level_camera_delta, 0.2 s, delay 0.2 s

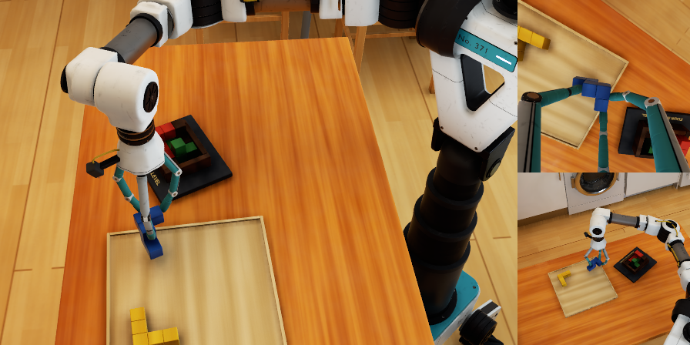R -190 965 759, 0 100 0, -11 0 99, 45, tips 0 -48 200, 14 8 199, -20 10 199. Base. Camera 1050, 0 75 66, 100 0 0

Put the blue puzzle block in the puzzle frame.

R504482571500425500485t500510499i490490495m507497498 B500500500
